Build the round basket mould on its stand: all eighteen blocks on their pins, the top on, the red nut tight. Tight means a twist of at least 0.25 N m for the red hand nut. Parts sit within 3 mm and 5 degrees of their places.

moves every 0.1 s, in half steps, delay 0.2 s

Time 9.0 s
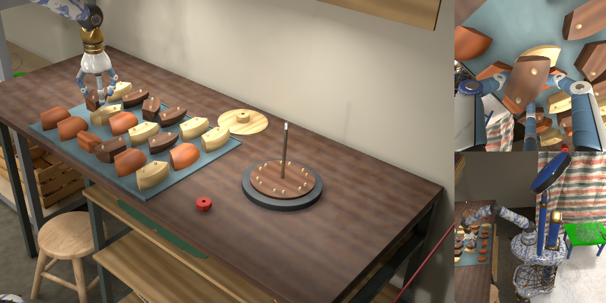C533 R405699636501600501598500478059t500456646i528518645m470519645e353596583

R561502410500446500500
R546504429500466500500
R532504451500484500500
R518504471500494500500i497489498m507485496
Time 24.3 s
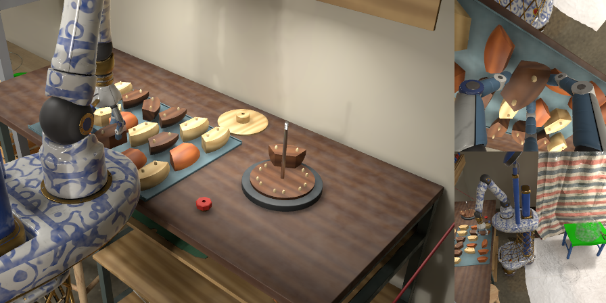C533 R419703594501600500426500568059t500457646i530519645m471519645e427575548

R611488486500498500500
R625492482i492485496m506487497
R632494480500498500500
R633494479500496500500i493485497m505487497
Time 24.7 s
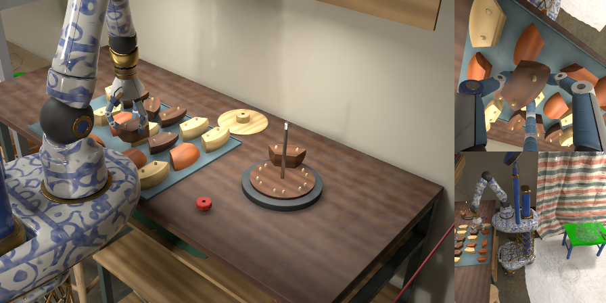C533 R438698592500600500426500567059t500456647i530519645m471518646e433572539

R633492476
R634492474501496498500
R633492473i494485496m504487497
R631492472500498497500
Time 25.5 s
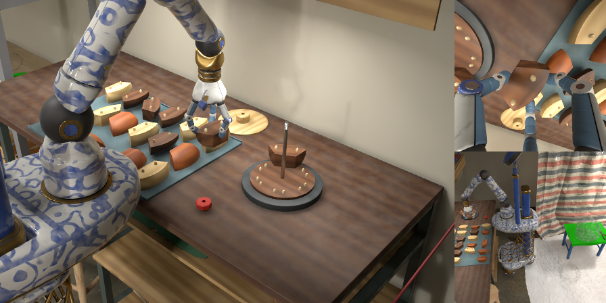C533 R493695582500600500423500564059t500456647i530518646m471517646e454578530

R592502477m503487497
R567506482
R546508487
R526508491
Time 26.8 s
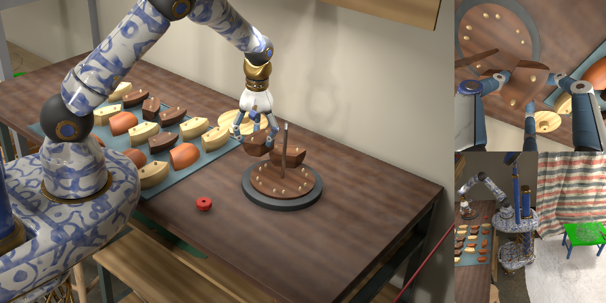C533 R521698575502600499421502561060t500455647i530517646m470516646e470588528

R501546493
R501532493
R501520496
R500516497
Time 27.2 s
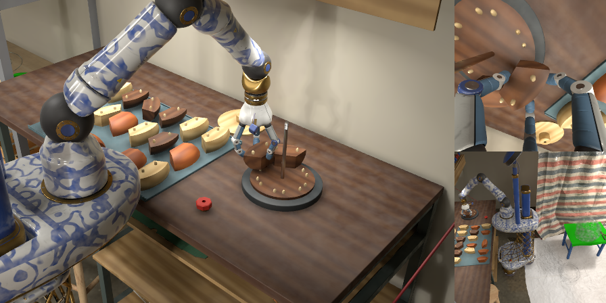C533 R522708574503600498420504559060t500455647i530517646m470516646e473592529

R498512499
R498510499
hold
hold
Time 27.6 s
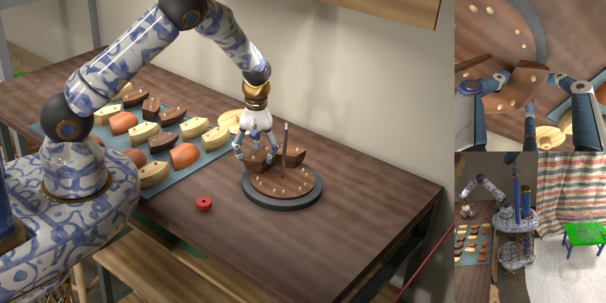C533 R522711574503600498420504559060t500455647i530517646m470516646e475594530

R498504499t500515497i496490498m502491498
Rt500505499i499496499m501497499
Rt500499500i501500500m499500500
Rt500499500i501500500m499501500
Rt500499500i502501500m498501500
Rt500498500i502501500m497501500
R497500497t500495500i507503500m493503500
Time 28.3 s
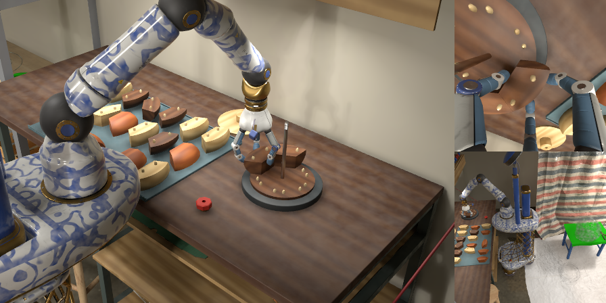C533 R522711574504600498420504559063t500453647i531519646m470518646e475594530

Ri510505501m491505501
Rt500498500i508504501
Rt500502500m495503501
Rt500504500
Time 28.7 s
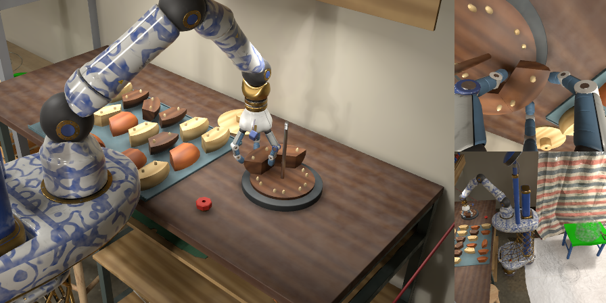C533 R522712574504600498420504559074t500449647i537522646m464520646e475594530

hold
R498496499
R498486499
R498470499
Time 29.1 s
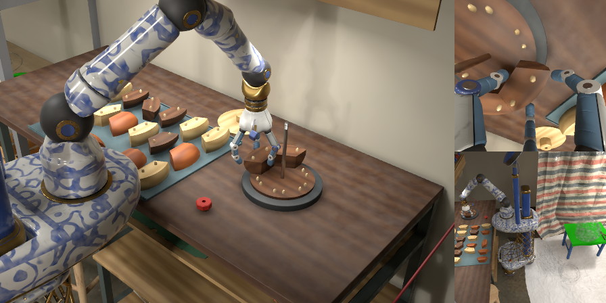C533 R522712574504600498420504559079t500451647i541524647m459523647e475594530

R497446497
R493430502
R484436512500506500500
R471454527500514500500
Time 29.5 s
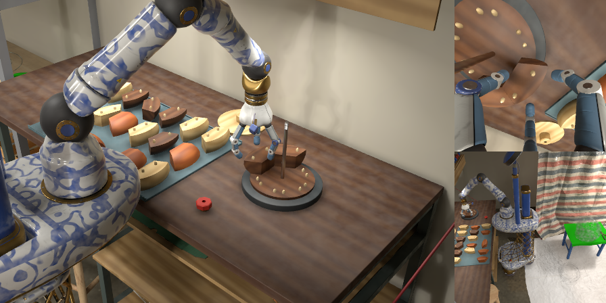C533 R522705574504600498420504559079t500452647i541524647m459523647e473591528

R452476546500538500500
R439492558502562501500
R437500559502578501500
R444502552503586500500
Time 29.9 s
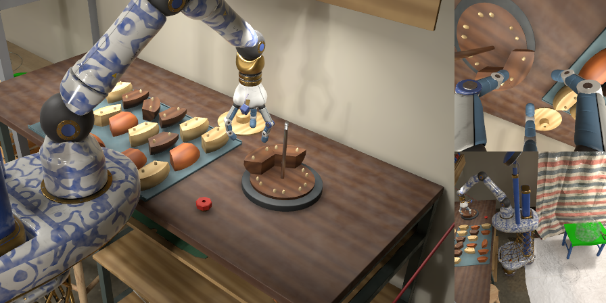C533 R516695580504600498428504569079t500452647i541524647m459523647e466586530

R448502547503590500500
R451504547503590500500
R451508547502588501500
R449508549502590501500
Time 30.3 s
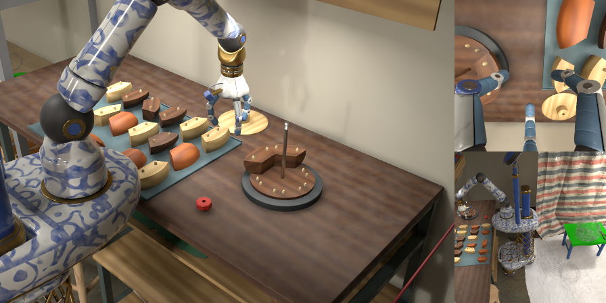C533 R506695590503600498472502596079t500452647i541524647m459523647e459584540

R451508547503590500500
R451508547501590498500
R451510547501590498500
R451510547503590500500
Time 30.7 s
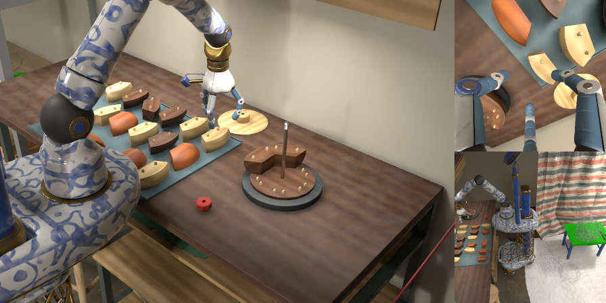C533 R495696602502600499542500591079t500452647i541524647m459523647e453585549

R451510547503590500500
R451508547502590501500
R452508548500590500500
R452510548501590498500
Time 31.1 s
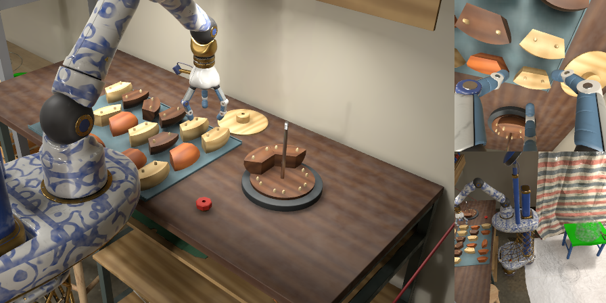C533 R485698613501600500588499547079t500452647i541524647m459523647e445587557

R451510547501590498500
R451510547503588500500
R447510554503584500500
R443512556501576498500
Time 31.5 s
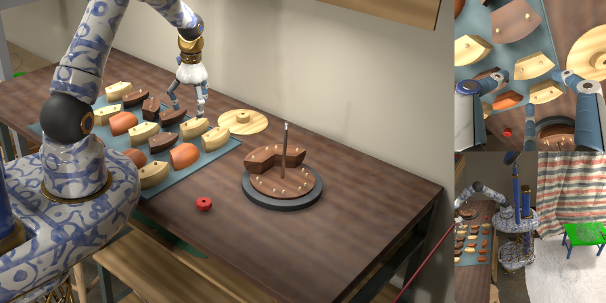C533 R475700623501600499599499484079t500452647i541524647m459523647e437590566

R447516552500554500500
R457518540500532500500
R476516524503514500500
R488512511
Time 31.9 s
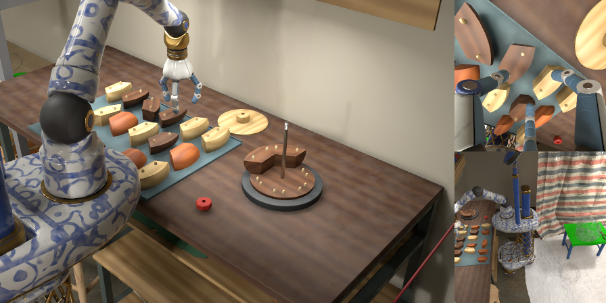C533 R464703635500600500578500437079t500452647i541524647m459523647e428596574

R493506502
R496502499500500500500
hold
hold
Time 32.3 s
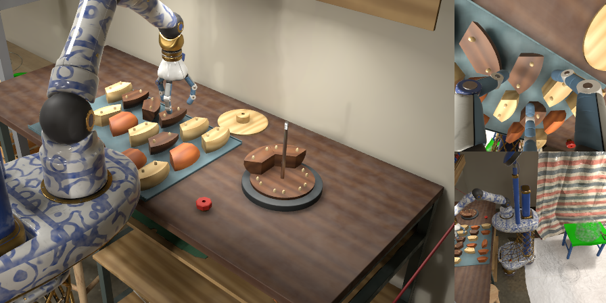C533 R461705639500600501574500432079t500452647i541524647m459523647e426598576

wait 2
R498514499t500502500i498499500m502499500
R496528499t500507499i491495499m509495499
R496540499t500502500i498499500m503499500
R496544499t500508499i490494498m509495498
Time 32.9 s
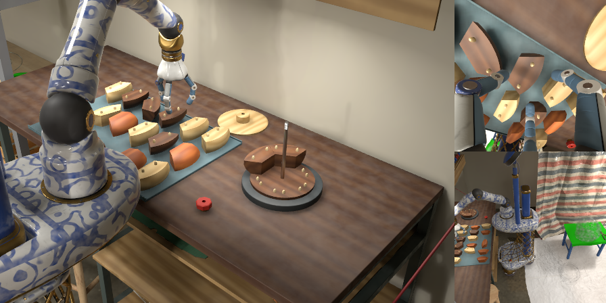C533 R461706639500600501573500432078t500453647i541524647m459523647e426599577

R498538499t500498500i503502500m497502500
R500530497
R500520494t500496501i506503501
hold
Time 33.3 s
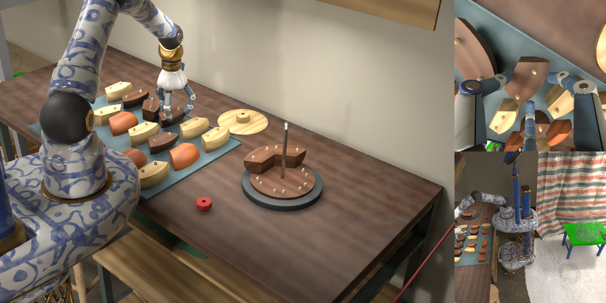C533 R460714640500600501574500432064t500458646i534520646m466520646e427603579

Ri501500500
Rt500501500
hold
hold
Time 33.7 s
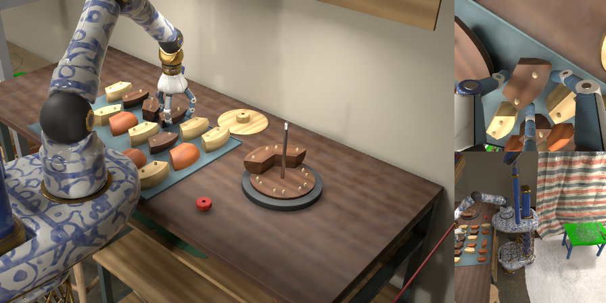C533 R461716639500600501573500432074t500454647i539522646m462522646e427604580

Rt500505500i496498500m504497500
hold
Rt500505500i496498500
Rt500501500i499500500m501500500
Rt500506499i493495499m508496499
Rt500513497i485491496m515491496
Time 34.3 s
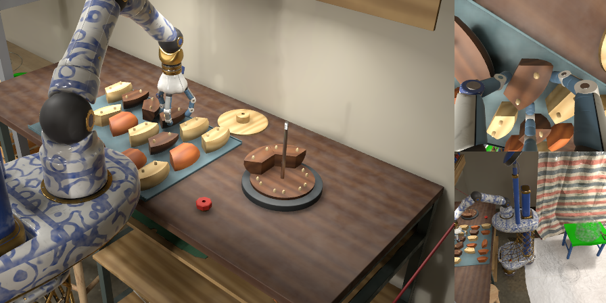C533 R461716639500600501573500432068t500457647i537521646m464521646e427604580

Rt500517496i480488494m520488494
Rt500518496i483488495m515489495
R498498499t500518495i487486495m510489496
Rt500517496
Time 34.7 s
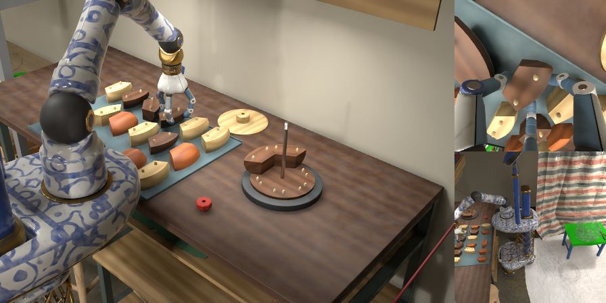C533 R461716639500600501573500432059t500458647i530522646m472520645e427604580

R498490499i489485496m508488497
R498478496
R498458496i490484495m508487496
R500434494
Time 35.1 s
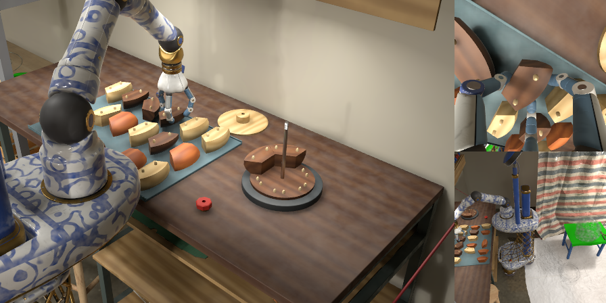C533 R461716640500600501573500432059t500458647i530521646m472519645e427604580

R505426486500502500500
R514438469500504500500i490484496m506488497
R526460443498516499500
R541476417498534499500i491484496
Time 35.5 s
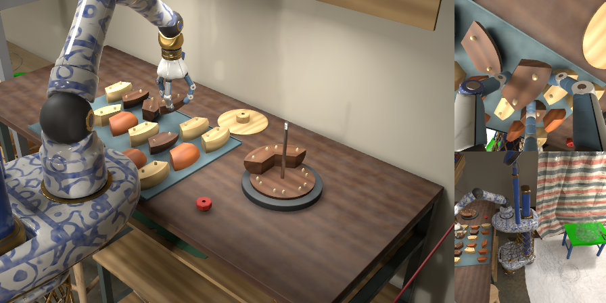C533 R461702638500600501573500431059t500457647i531520646m472518645e426597575

R551486396500556500500
R557490387500576500500i492484495m505488497
R562492384498586499500
R562492387498590499500t500519495m504488497
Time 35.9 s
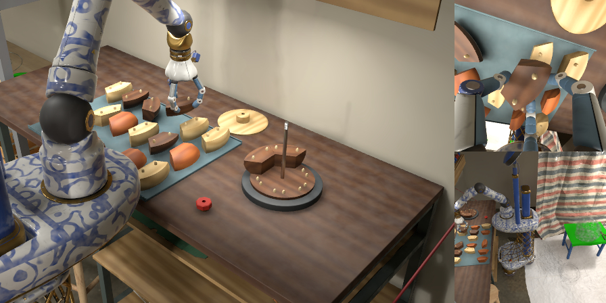C533 R470698620501600501549501413059t500456647i531519646m472518645e427588567

R565492387498592499500
R567492388498592499500i493484496m503489498
R571492392498592499500
R571492395500590500500
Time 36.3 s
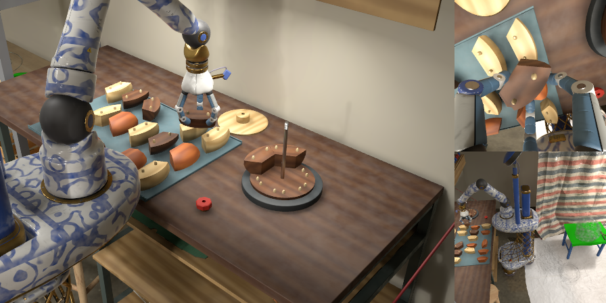C533 R484696597501600501487501401060t500455647i531518646m472516645e429582559

R576494396500590500500i493485496m502488497
R577496397498590499500
R576500402498580499500e555528511
R572500409498564499500
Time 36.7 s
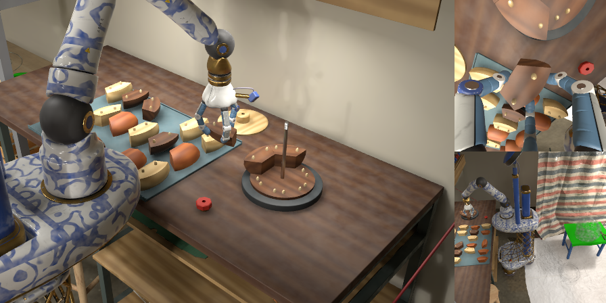C533 R497695578501600501434501425060t500455647i531518646m471516645e434581556

R562504421498546499500
R549508439498526499500
R531510458500510500500
R518508476501504498500
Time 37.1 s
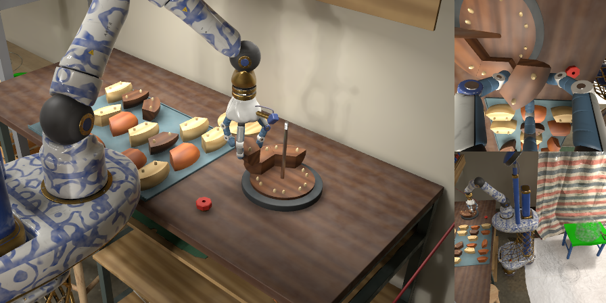C533 R513695557501600500406500466060t500455647i531518646m471516645e444584555

R508506488
R501504493
hold
hold
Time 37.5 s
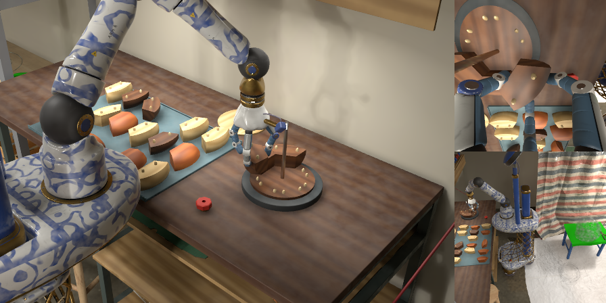C533 R517697553501600500405501469060t500455647i531518646m471516645e448586554

hold
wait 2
R498510496500490497500
R498524493501482496500
R500540494500486497500
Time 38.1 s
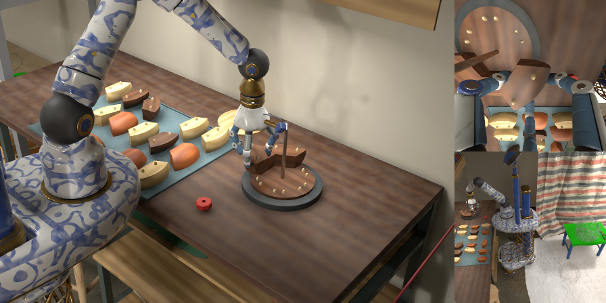C533 R517697553501600500405501469060t500455647i531518646m471516645e449586554

R500550497
R502546501
R503532500501500498500
R501522498i493486496m502489498
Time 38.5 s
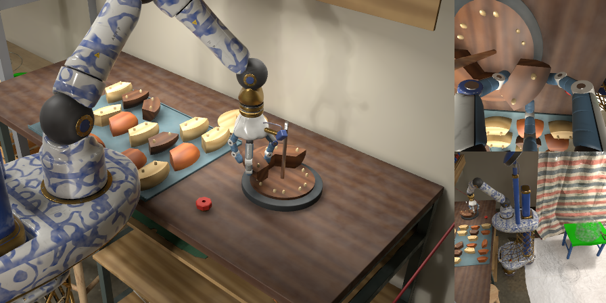C533 R517704552503600500408502461060t500455647i531518646m471516645e452589555

R500516497
R498512499
R498510499
hold
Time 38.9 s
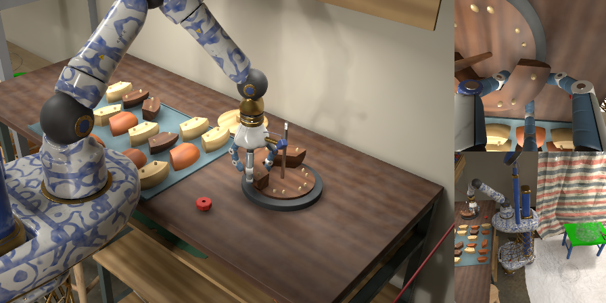C533 R518710553503600500408503461060t500455647i531518646m471516645e455592556

hold
hold
Rt500516497i495489498m502492499
Rt500505499i498496499m501497499
Rt500499500i501500500m499500500
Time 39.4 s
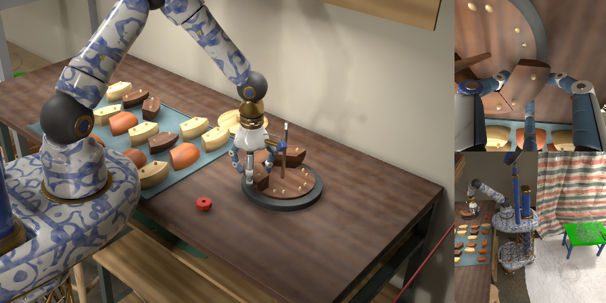C533 R518711553503600500408503461060t500454647i531518646m471516645e455592556

Rt500499500i501501500m499501500
Rt500499500i502501500m498501500
Rt500498500i502501500m497501500
Rt500496500i507503500m493503500
Rt500496500i508504500m490505501
Rt500499500i507503501m492505501
Rt500502500m495504501
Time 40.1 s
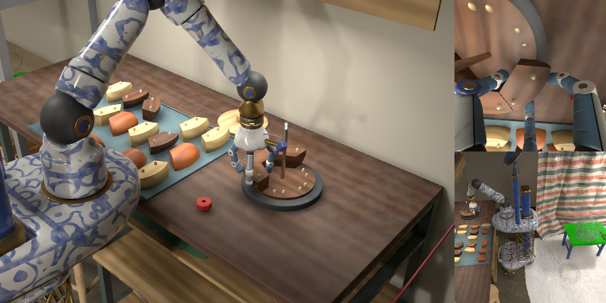C533 R518711553503600500408503461068t500450647i534520646m467518645e455592556

Rt500504500
Ri501501500
R498498499m499501500
R498486499
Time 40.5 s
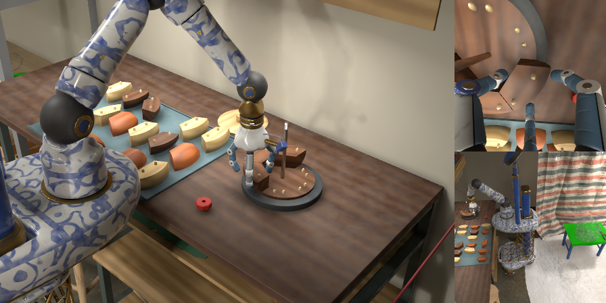C533 R518711553503600500408503461079t500451647i541523647m460523646e455592556

R497472497
R497448497
R495432503
R487436512500498500500
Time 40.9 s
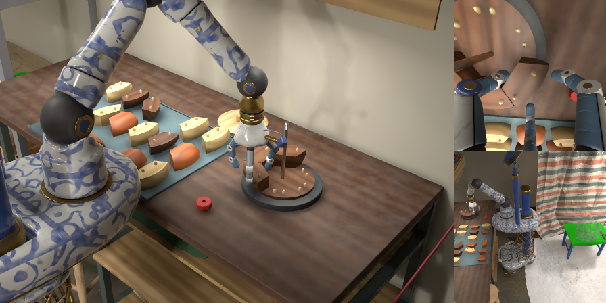C533 R518707553503600500408503461079t500452647i541524647m459524646e454591556

R473454524499494502500
R453474544499484502500
R435488565500470500500
R420496579498448499500
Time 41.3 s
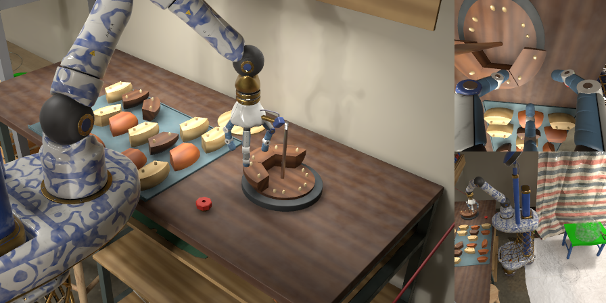C533 R514695557503600500409503458079t500452647i541524647m459524646e446585554

R416500586497428500500
R419504586499418502500
R422506583499414502500
R425508583499414502500
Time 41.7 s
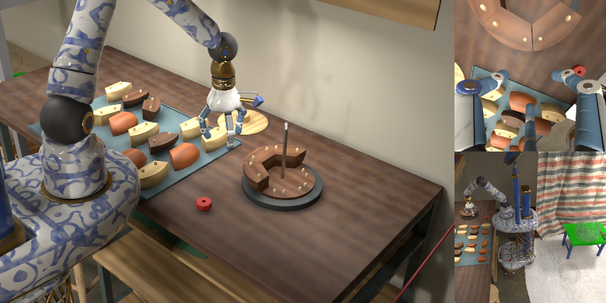C533 R499695573503600500434502425079t500452647i541524647m459524646e435580554

R428508585499414502500
R429510587499414502500
R429510587499414502500
R431510588499414502500
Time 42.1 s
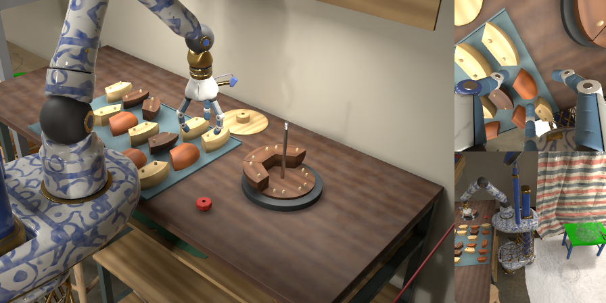C533 R484696591503600500490500401079t500452647i541524647m459524646e429580555

R434510591500414503500
R436510591500414503500
R436512591502414501500
R438512592502414501500
